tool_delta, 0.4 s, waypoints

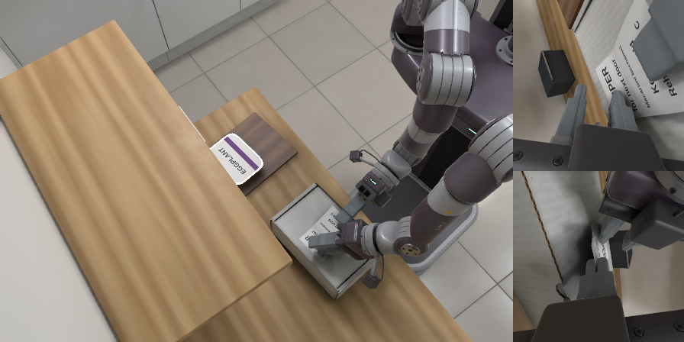R 147 1083 398, -70 34 -62, -25 -94 -23, 0. L 87 1081 335, -80 59 11, 58 80 -15, 29. Base. Camera 1194, -5 90 44, 100 5 0

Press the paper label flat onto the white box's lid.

R500500499500500500514 L500504502499500500501 B500500500
